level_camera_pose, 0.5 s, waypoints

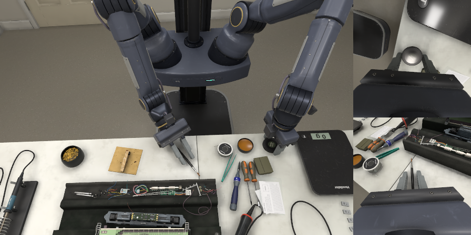R -6 730 360, 47 57 -67, -82 0 -57, 24. L 281 732 407, 0 100 0, 26 0 -97, 57. Camera 747, -4 81 58, 100 5 0
R499683340547557433418500443024 L570683352500600500526500403057

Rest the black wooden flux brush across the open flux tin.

R498683340547558433418500443020 L570683352500600500526500403070
